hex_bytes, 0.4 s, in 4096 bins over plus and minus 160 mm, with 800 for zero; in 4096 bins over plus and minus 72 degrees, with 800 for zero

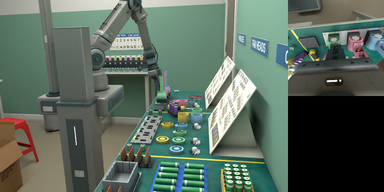R 77 384 1725, 23 97 -5, 21 1 98, 13. Base. Camera 1285, -1 24 97, 100 4 0

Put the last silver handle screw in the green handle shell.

7DF7ED4F2800800800E14800800800
